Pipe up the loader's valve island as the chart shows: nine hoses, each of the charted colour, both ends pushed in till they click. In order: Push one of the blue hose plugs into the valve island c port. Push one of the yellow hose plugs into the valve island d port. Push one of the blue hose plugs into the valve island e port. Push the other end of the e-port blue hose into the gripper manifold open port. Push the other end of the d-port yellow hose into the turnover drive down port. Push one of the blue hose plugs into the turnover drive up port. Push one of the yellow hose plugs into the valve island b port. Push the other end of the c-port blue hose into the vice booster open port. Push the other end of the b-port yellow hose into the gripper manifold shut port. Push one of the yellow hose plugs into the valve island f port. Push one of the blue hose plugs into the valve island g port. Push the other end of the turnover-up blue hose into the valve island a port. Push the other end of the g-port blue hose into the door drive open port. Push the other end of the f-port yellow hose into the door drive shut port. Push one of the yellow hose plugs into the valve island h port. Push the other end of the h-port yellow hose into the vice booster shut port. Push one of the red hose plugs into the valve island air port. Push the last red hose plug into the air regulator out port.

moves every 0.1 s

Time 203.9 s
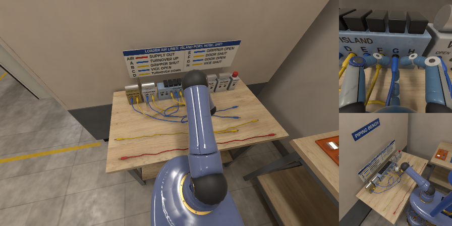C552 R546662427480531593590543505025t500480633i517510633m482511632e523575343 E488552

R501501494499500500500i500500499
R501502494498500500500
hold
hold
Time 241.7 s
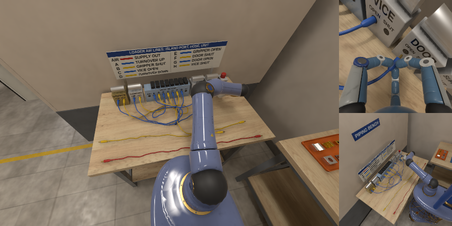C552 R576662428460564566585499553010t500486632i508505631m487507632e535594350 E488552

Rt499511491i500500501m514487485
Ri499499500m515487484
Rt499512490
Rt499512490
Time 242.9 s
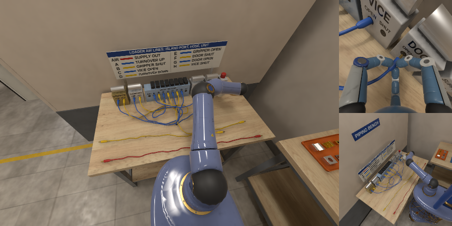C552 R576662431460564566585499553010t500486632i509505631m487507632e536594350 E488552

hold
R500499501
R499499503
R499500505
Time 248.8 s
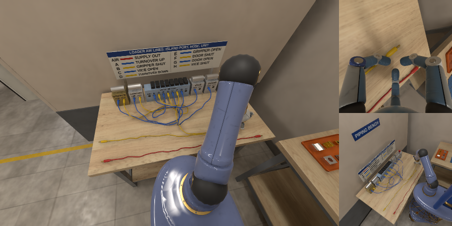C552 R618668366552584514564472428024t500480633i517510632m483510632e545550321 E488552

R514529515500499500500e502529531
R507519507e497519520
Re497508508
R500501500
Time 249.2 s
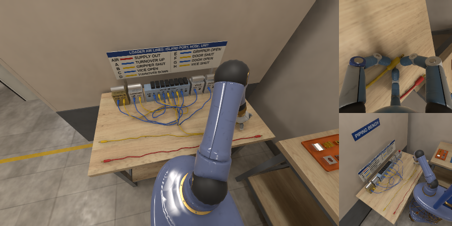C552 R621675368552584514564472429024t500480633i517510632m483510632e546559330 E488552

hold
hold
R500502500
R500504500t500502500i499499500m501499500
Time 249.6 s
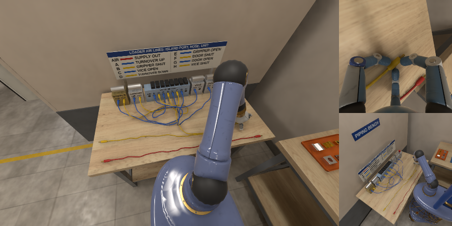C552 R620675369552584515565473429024t500480633i517510632m483510632e546559331 E488552

R500504500t500505500i496498500m504498500
Rt500505500
Rt500504500i496498500m504497500
Rt500504500i500500501m504497500
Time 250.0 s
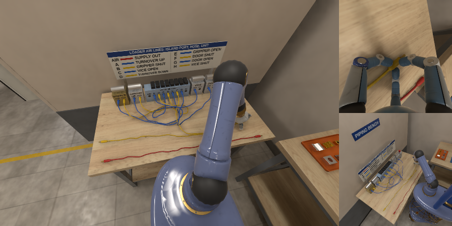C552 R620675369552584515565473429016t500485632i515508632m486508633e546559331 E488552

Rt500500499i498499499m502498498
Rt500502498i495498497m504497497
R501498499501500497500
R501492499502500493500i496498498m503498498
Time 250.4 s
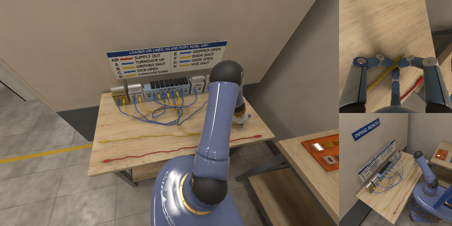C552 R620675369554582516564472428012t500485632i511507630m488508632e543560332 E488552

R499485500502500489500t500503498i498499500m504497497
R499480499503501487500t500504498i499499501m504496497
R500483500503500491500i499499500m505495496
R500492501501500496500t500505497i498498499m506495496
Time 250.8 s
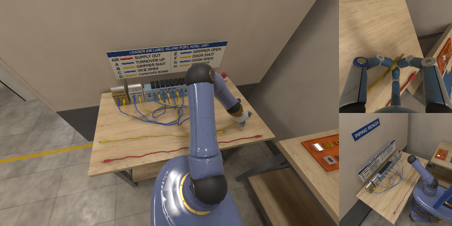C552 R621668369564574519560467427011t500486632i510506630m488508632e525565337 E488552

Rt500506497i497497499m507494496
Rt500507496i496497498m507493494
Rm508493494
Rt500508495i496498498m508492492
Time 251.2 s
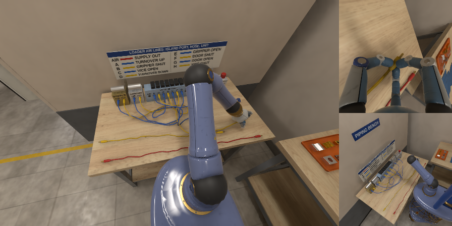C552 R620668369565573518559466427010t500486632i509504629m488508632e524566337 E488552

Rm509491492
Rt500509494m510490491
R500500499
Rt500510493i496498499m511489489
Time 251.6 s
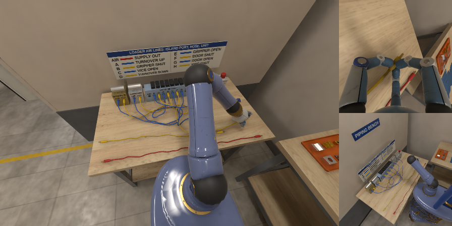C552 R620668368565573518559466427009t500486632i508504629m488508633e524566337 E488552

hold
Rt500511492m512488488
R500502500500500502500i496498499m513487487
R500507500498500506500t500512491m513487486
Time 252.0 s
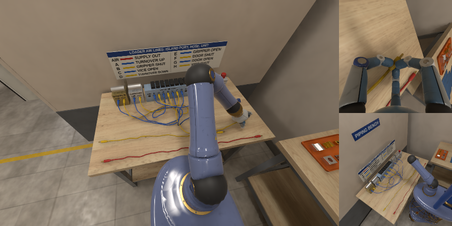C552 R620669368564575518560467427008t500486632i507504629m488508633e525565337 E488552

R501511500497500510500
R501512500497500511500t500513490i495497498m515486484
R500509501498500509500t500508494i497498499m510491491e540488485
R500504501499500506500t500501499i499500500m502498499e522494491
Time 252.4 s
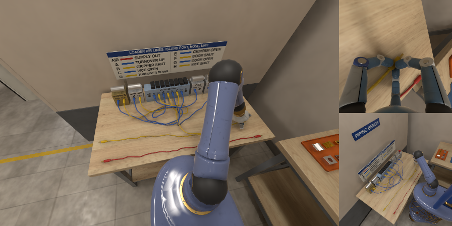C552 R620673369553583515564472428008t500486632i507504629m488508633e542559331 E488552

Rt500499500i501500500m499500500e509498496
Rt500498500i502501500m499501500
Rt500498500m498501500
Rt500497500i503502501m498501500
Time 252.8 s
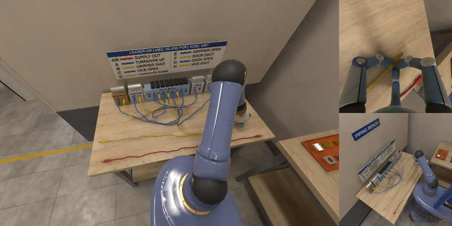C552 R620673368552584514564473428012t500484633i509505629m486509633e544558330 E488552

Rt500496500i506504502m496502500
Ri507504503
Rm498501500
Ri504502502
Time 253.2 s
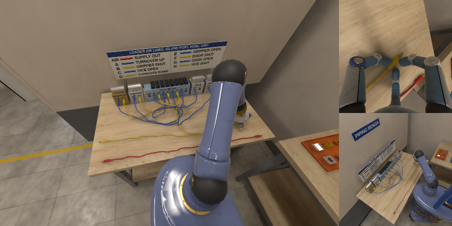C552 R620673368552584514564473428022t500480633i515508631m483511633e544558330 E488552

R500500500
R500502500
R500503500
R500502500i501501500
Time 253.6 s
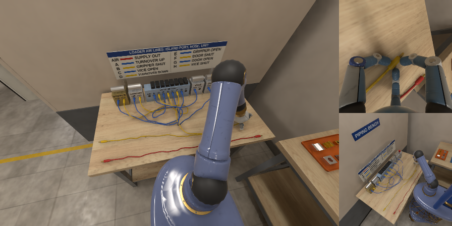C552 R620674368552584514564473428024t500480633i517509632m483511633e544559331 E488552

hold
hold
R501501500500494500500
R502502500500490500500
R502503500500493500500
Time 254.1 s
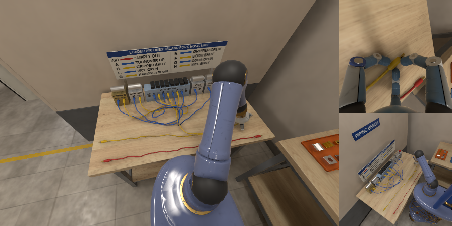C552 R621675369551584517568472432024t500480633i518510632m483511633e545559330 E488552

R501505500
R500505499
Rt500502501i498499501m502497500
Rt500504501i496498500m504496500
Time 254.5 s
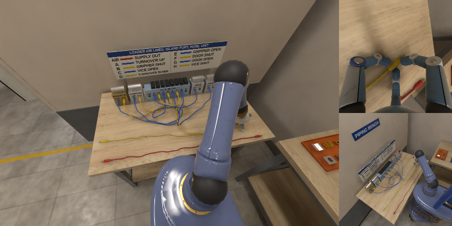C552 R621675369550584520571473434023t500481632i517510632m484511633e546559330 E488552

Rt500504501
Rt500504500i495497500m504496500
Rt500504500i499500500m500499500
Rt500502498i495497497m504497497
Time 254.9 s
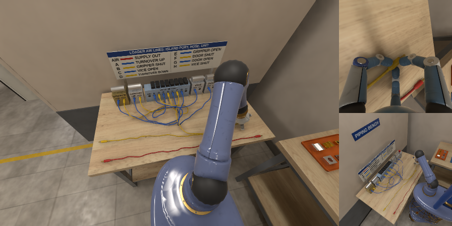C552 R621675369550584520571473434016t500485633i515508633m488508633e546559331 E488552

R501503499500500499500
R501499499501500496500
R500492499502500492500i497499499
R500484500503500489500t500503498m504497497
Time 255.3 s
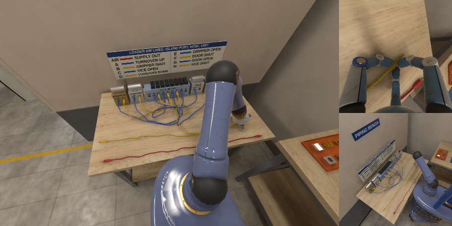C552 R621674368555581521569470434012t500485632i511506630m489508632e538561333 E488552

R500479499504500488500
R500485500503500492500t500505498i498499500m505495496
Rm506494496
Rt500505497i497498499m507494495
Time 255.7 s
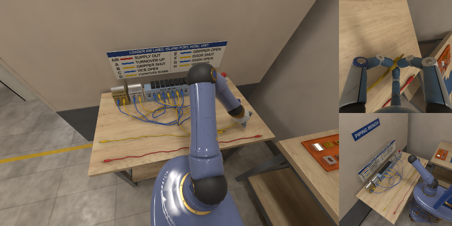C552 R621668369563574525566466433011t500485632i511506630m489508632e526565336 E488552

Rt500506497m507493494
Rt500506496i497498498m508492493
Rt500507496
Rt500507495i496498498m509491492
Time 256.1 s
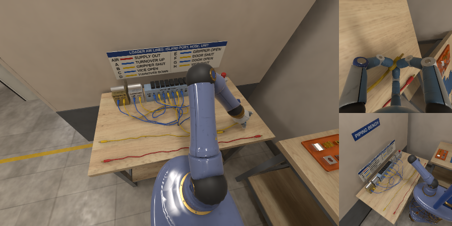C552 R621668369563573525566466433010t500486632i510505629m489508632e525565337 E488552

R498494502502501495500t500508495m510491491
R495482506505501485500t500509494m510490490e442537513
R489472515508500478500m511489489e420558512
R482468529510498476500t500510493i497498499
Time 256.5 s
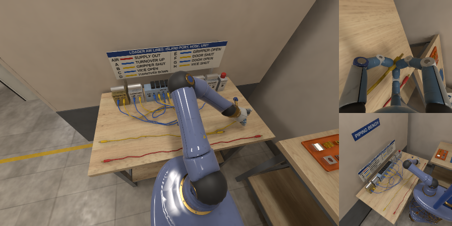C552 R619661372575559529559459430009t500486632i508505629m489508632e506577340 E488552

R479473535511493481500i496498499m512488488
R478482535511484489500t500511492m513487487
R482489532511478495500i495497499
R484493529510475500500t500512491m514486485
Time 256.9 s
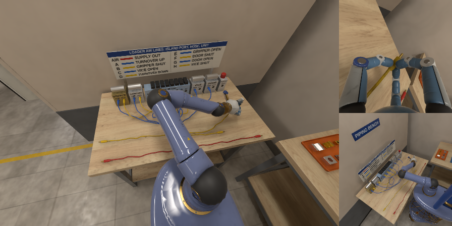C552 R610652388575540552566460436009t500486632i508504629m489508632e489594339 E488552

R486495527508473503500i495497498
R487497525507473505500t500513490i494497497m515485483e529493513
R488499524505473507500e536493514
R488501524503473509500t500514489i494496497m516485482e541493514
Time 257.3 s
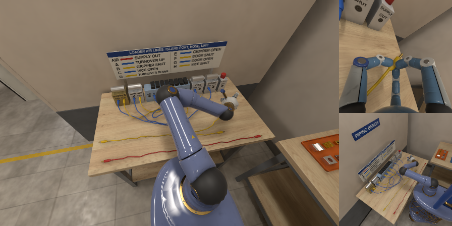C552 R603650399551537578586469459009t500486632i508504629m489508633e500592344 E488552

R488501524502473510500t500515488m517484481e545495513
R489502524501473511500m518484480e547498512
R490503524499474511500t500516487i493496497m518483479e548502510
R490505524497474511500e547505508
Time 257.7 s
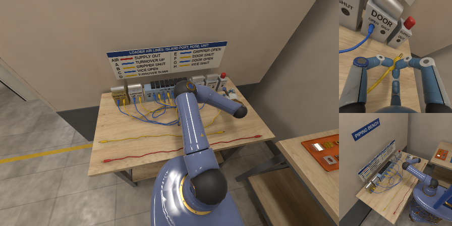C552 R596651411508540591599484499008t500486632i507504628m489507633e518591349 E488552

R490506524495474511500i494497498m518483478e547508506
R490508525493474511500i495497499e546514505
R491510525491475510500i497498501m517483479e545519503
R492513524489477509500e545523501
